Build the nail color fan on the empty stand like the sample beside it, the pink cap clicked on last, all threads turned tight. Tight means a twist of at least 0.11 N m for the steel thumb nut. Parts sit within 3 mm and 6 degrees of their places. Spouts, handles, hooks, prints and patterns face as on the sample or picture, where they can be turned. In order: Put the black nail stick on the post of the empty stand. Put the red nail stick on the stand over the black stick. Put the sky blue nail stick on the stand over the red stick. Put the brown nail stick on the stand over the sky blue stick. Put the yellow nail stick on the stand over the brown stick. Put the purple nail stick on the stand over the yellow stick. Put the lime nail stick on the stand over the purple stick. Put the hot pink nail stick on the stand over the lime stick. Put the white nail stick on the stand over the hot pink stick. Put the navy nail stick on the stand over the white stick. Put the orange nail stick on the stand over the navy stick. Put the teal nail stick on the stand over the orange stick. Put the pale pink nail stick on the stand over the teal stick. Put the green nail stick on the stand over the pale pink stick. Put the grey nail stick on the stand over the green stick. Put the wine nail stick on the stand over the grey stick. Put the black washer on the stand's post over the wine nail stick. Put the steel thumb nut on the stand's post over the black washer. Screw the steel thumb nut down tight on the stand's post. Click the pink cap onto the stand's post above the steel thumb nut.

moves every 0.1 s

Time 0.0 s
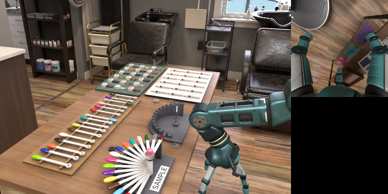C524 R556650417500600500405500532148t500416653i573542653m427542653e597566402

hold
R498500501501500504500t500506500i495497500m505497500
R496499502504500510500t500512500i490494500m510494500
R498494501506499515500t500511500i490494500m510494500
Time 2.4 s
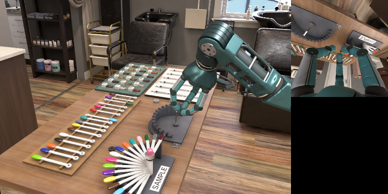C524 R526588427462592508455489411010t500481650i509505649m491505649e595566396

Rt500507499i495497498m505497498
Rt500509496i492496495m508496495 B503500501
Rt500499502i506504503m494503503 B510500503
Rt500495503 B522500506
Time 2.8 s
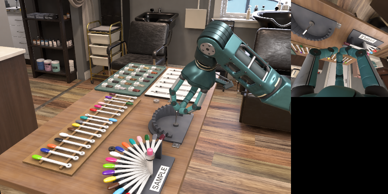C524 R524587427461592508455489411009t500485651i510506650m490506650e594567396

B533500509
B544500512
B552501515
B560501517
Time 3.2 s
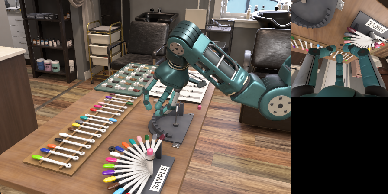C524 R503588428461592506459489410020t500481653i516509653m484509653e577567399

B564501517
B567501516
B568501518
B567501518
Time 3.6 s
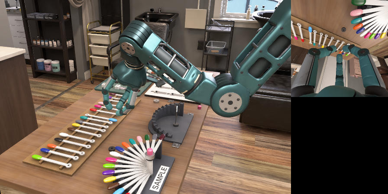C524 R474588429461592504463489408020t500481653i516509653m484509653e550567404

B564501517
B559501516
B551501513
B542501511
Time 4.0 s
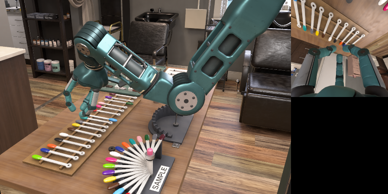C524 R448588427461592502467489406020t500481653i516509653m484509653e525566406

R503498500 B532500508
B520500504
B509500502
hold
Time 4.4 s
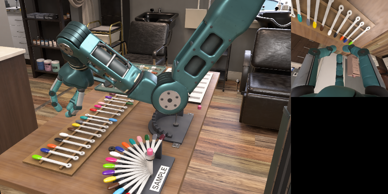C524 R440588427461592502468489406020t500481653i516509653m484509653e515566407

hold
hold
hold
hold
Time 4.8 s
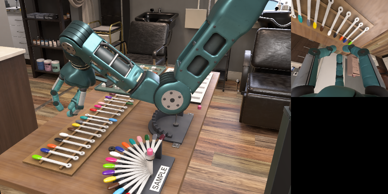C524 R441588427461592502469489406020t500481653i516509653m484509653e515566407

hold
hold
hold
R501494500t500498500i502501500m498501500
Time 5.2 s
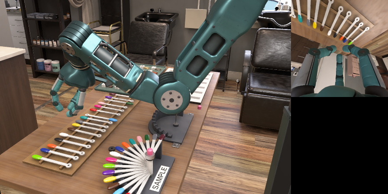C524 R441588427461592502469489406021t500481653i516509653m484509653e515566407

R500492500t500493500i507504500m493504500
R499502500500500497500t500492500i507504500m492504500
R500517500500500493500
R499530500499500487500
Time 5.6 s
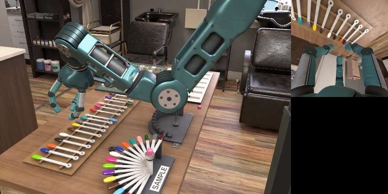C524 R442591427467594502468491406037t500473653i523513653m477513653e514566407

R499538501499500481500
R499542501499500479500
R500540500499501481500
R500533500499501486500
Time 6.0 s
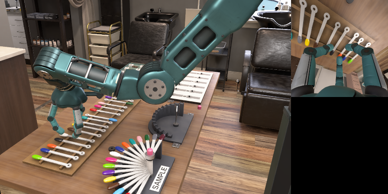C524 R442608427495600500465499406038t500473653i523514653m476514653e505560407

R501524500499500492500
R501515500
R501508500
R501504500500500500500
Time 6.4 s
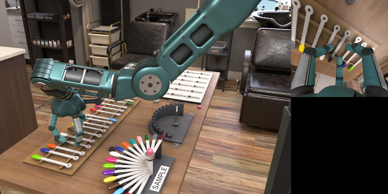C524 R442614427500600500466500406038t500473653i523514653m476514653e502557407

hold
hold
hold
hold
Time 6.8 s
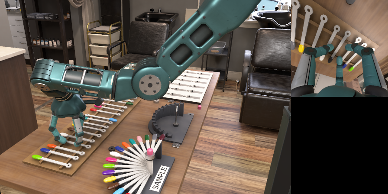C524 R442614427500600500466500406038t500473653i523514653m476514653e502557407

R500505499t500503500i497498500m503498500
R500510499t500509500i492496500m508496500
R500511499t500512500i489494500m511494500
R500509500t500502499i497498499m503498499
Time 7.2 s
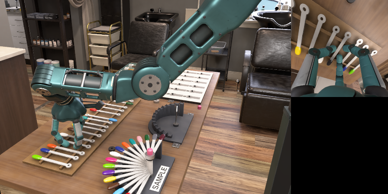C524 R442618427500600500466500406019t500482653i516509653m484509653e502557407

R500507500t500505498i493496497m508496497
R500504500t500504500i497498500m504498500
Rt500503500i497498499m503498499
Rt500504498i495497497m505497497
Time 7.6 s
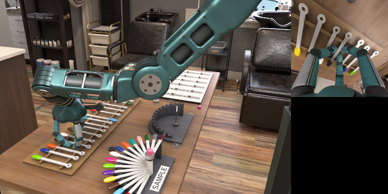C524 R442618427499600500465500406013t500484652i512507652m488507652e502557407

Rt500507496i491495494m509495494
Ri492496496m507496496
R500501499500500500500m506496497
R500496499
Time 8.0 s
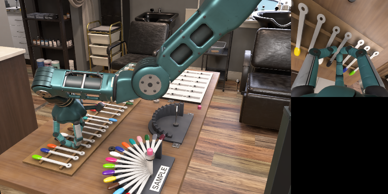C524 R442618427500600500465500406008t500484651i509505649m491505649e502557407

R499488501500502501500
R496481510499510508500
R493477520498521516500
R491477531498531524500
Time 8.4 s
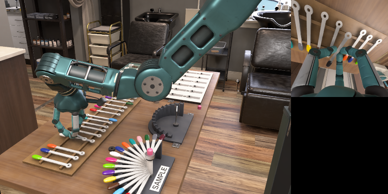C524 R439610432484599500447492415007t500484652i508505649m492505649e504559410

R491477538498536528500
R494475542497538530500
R497472542497538530500
R504469541497536530500
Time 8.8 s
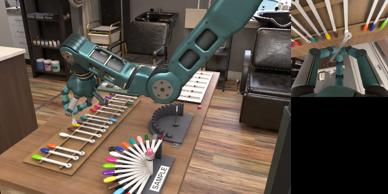C524 R436599450447583516421459454007t500484652i508505649m492505649e512564416

R511467539498535530500
R517466538497535530500
R521467538495535529500
R526470537494535528500
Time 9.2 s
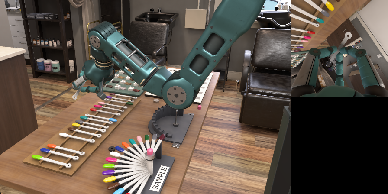C524 R443584467432558544434425496007t500484652i508505649m492505649e523569419

R531473536492535526500
R536476533491536525500
R541479531490536525500
R545484527488536524500
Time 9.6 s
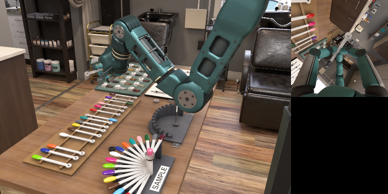C524 R460574482443543570473410533007t500484652i508505649m492505649e532573420

R548488524486536524500
R551493519484537523500
R552499513483537522500
R552504506481537520500
